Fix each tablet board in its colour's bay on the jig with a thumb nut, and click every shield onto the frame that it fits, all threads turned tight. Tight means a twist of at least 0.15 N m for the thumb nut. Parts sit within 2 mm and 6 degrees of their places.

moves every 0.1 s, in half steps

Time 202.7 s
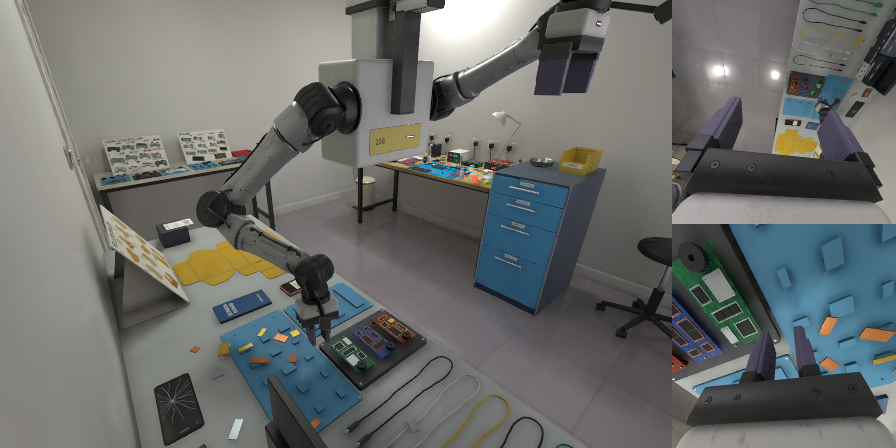C524 R486647408502599483408495462025e421577461 L597506400500600500420500440094e637473470

R404510484492546491500
R441522490493538493500
R475530497494528494500
R497522500497514497500
R500508500
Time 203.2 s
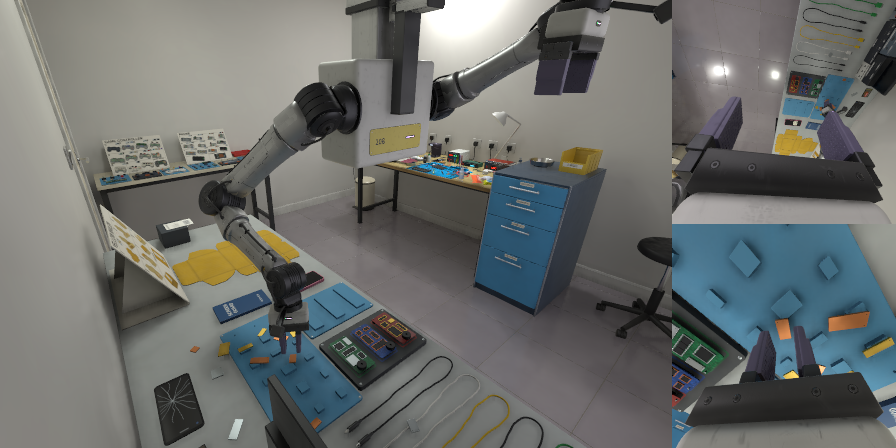C524 R472652406502597478400500491025e419575472 L598506400500600500420500440094e637473470

hold
hold
R503500500
hold
hold
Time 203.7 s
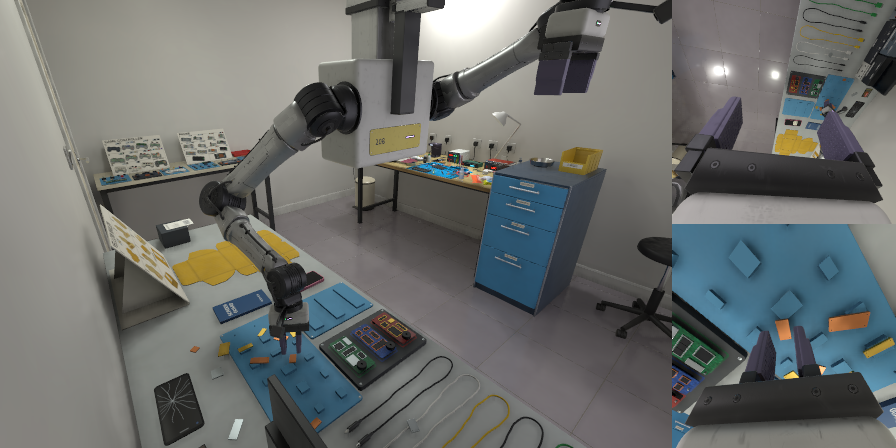C524 R472652406502597477400500491025e419575471 L597506400500600500420500440094e637473470

hold
hold
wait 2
R501518499
R500534497
R501536496501500499500
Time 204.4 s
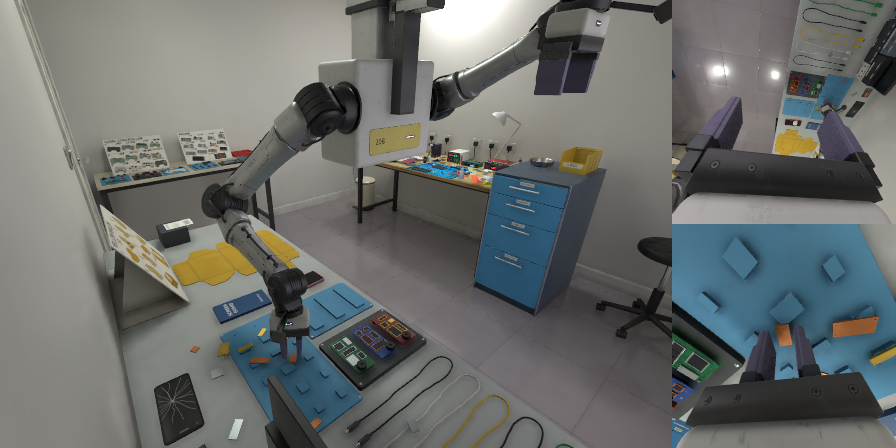C524 R472657405502597478400500491025e421577471 L598506400500600500420500440094e637473470

R500526497
R500514497
hold
R500502500500500500483
hold
hold
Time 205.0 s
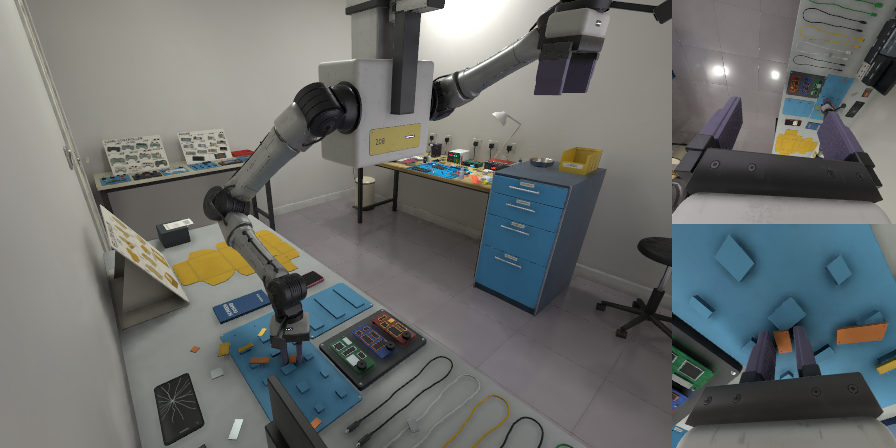C524 R472659405502598478400500491025e422579470 L597506400500600500420500440094e637473470

hold
hold
hold
hold
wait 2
R503480500500496500500
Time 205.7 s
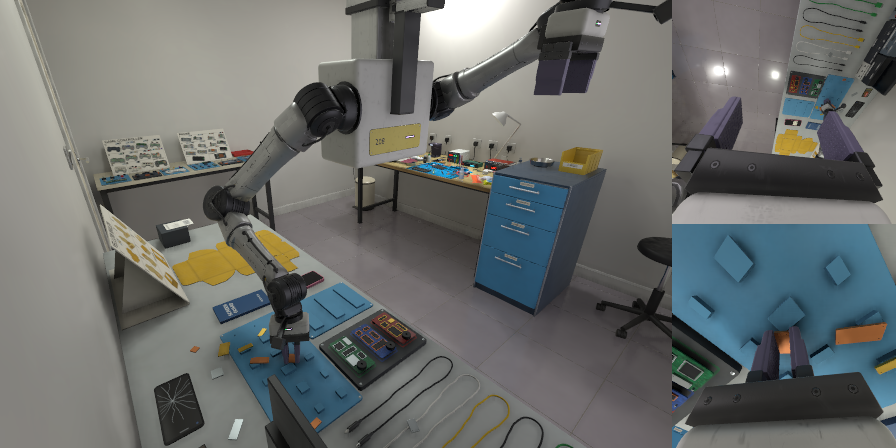C524 R472659405502598478400500491016e422579470 L597506400500600500420500440094e637473470

R508456503501492501500
R531442509506484503500
R563446520508478506500
R598466527511474506500
R617488535511472506500
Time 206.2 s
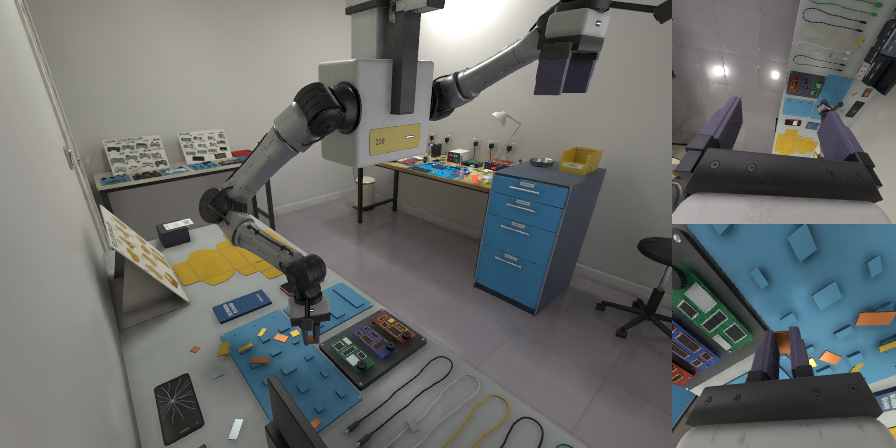C524 R487647409502599485404498473016e422578465 L597506400500600500420500440094e637473470

R624500536511472506500
R624502536513472504500
R622500535513472504500
R615500533511472503500
R597508529510476502500
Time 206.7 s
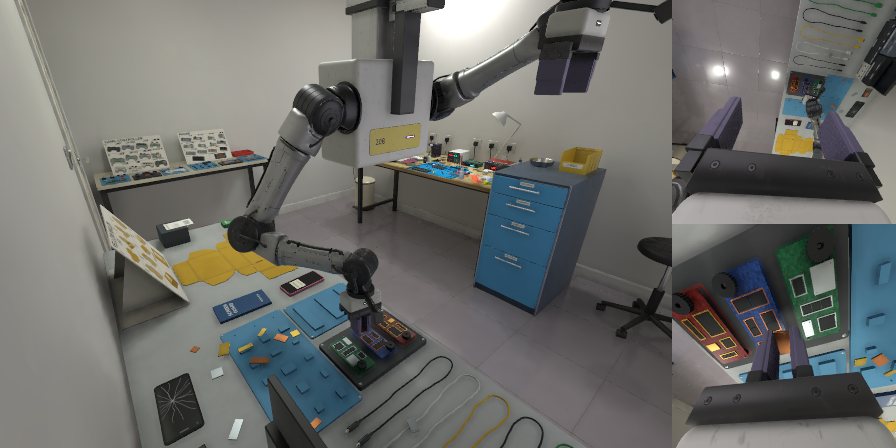C524 R518648419500600495414498449016e442594456 L598506400500600500420500440094e637473470

R573516524510478502500
R539526512507484502500
R514532506506488500500
R501524501
hold
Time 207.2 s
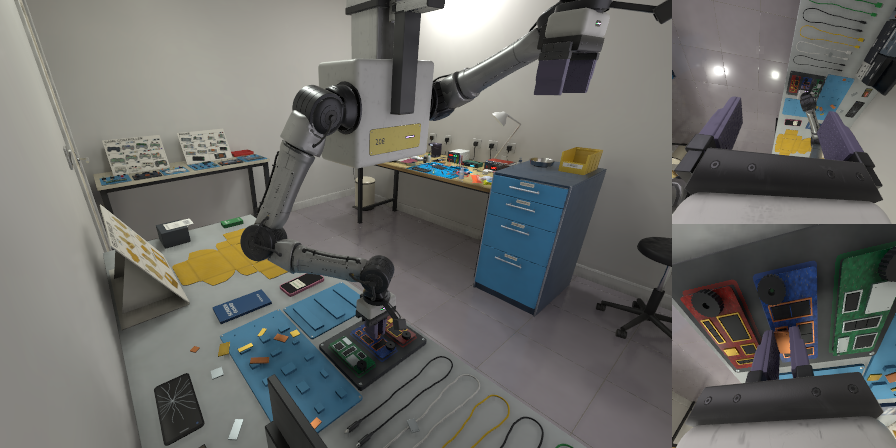C524 R526654421500600500420500440016e451599453 L597506400500600500420500440094e637473470

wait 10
R500500500500498500500
hold
hold
hold
hold
hold
hold
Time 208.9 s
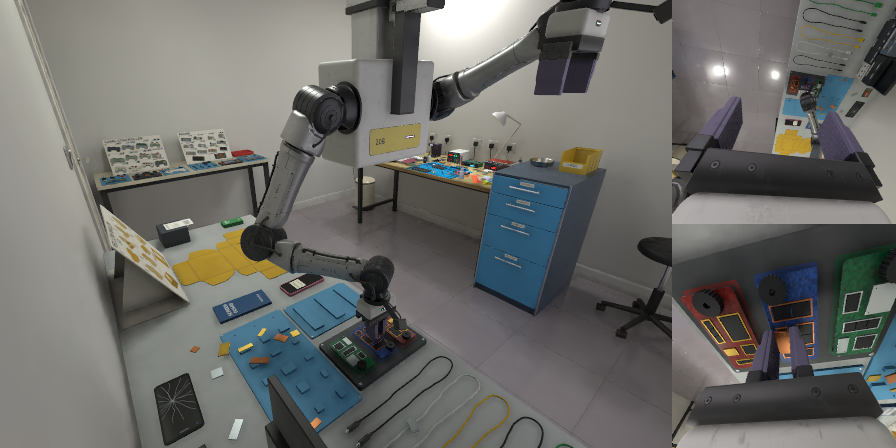C524 R526653421500600500420500439016e451599452 L597506400500600500420500440094e637473470

R499500501504500493500
R499502501510500487500
R497504500510498485500
R500506500509498486500
R501506501506500492500
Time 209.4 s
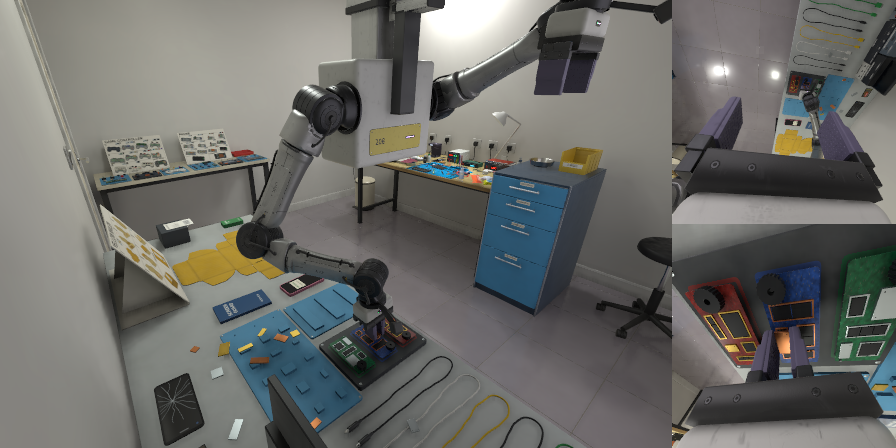C524 R525654421509599506421511439016e448597453 L597506400500600500420500440094e637473470

R500506500503500497510
R500504500501500499506
hold
hold
hold
hold
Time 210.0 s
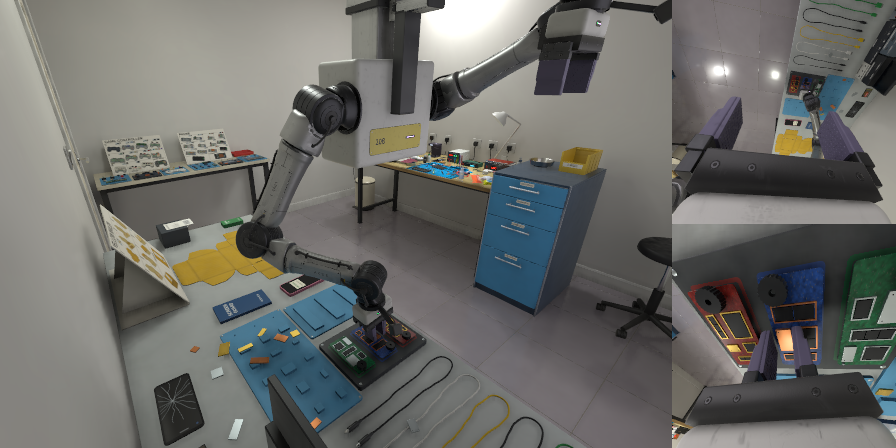C524 R526655421511599508422514439022e448597453 L598506400500600500420500440094e637473470

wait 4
R499496499
R499490499499500501484
R499490499
hold
hold
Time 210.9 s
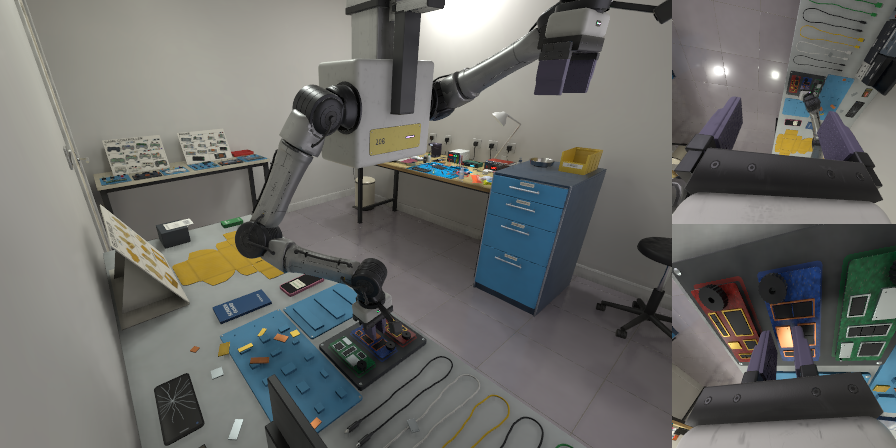C524 R526653421511599507422513439022e447597453 L597506400500600500420500440094e637473470

hold
hold
hold
hold
hold
R500502500496500507500
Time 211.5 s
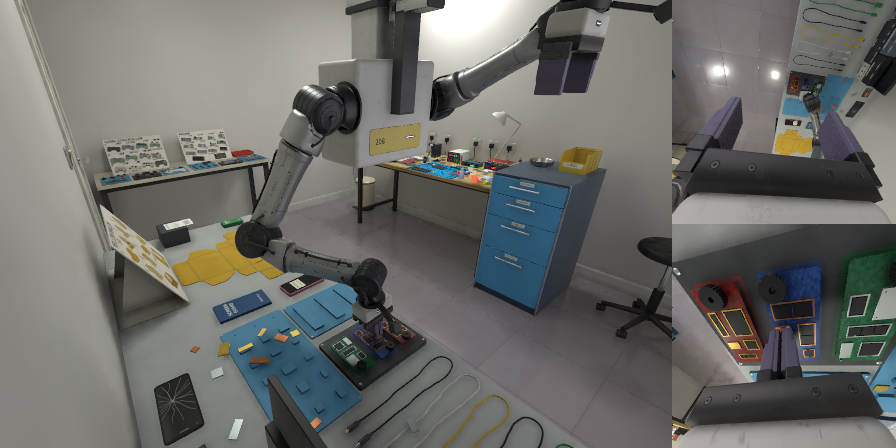C524 R526653421511599507422513439002e447597453 L597506400500600500420500440094e637473470

R500504500490500513500
R501502501490500515500
R501502501491500514500
R500506500
R500510500
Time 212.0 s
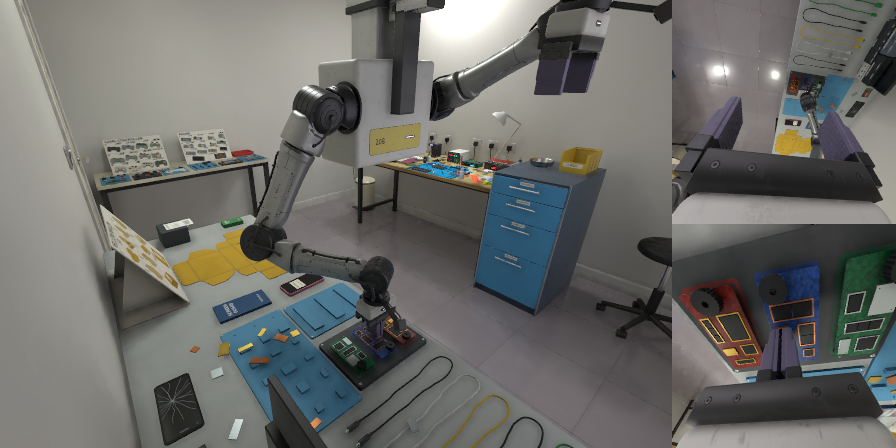C524 R526654421500600500421500439002e450599452 L598506400500600500420500440094e637473470

R499510501
R500508500
R500512500
R500514500
hold
hold
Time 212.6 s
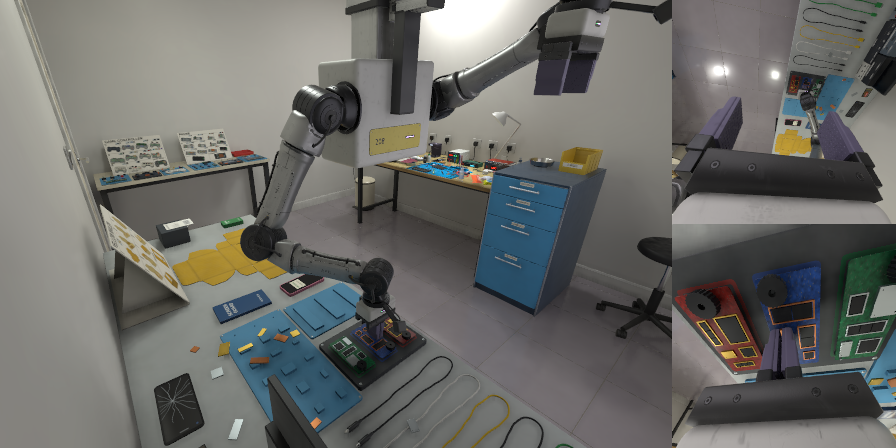C524 R526655421500600500421500439002e451599453 L597506400500600500420500440094e637473470

hold
R499490501499494501500
R494470500499484501528
R474458502500466500500
R448462506500450500500
R423478513500440500500
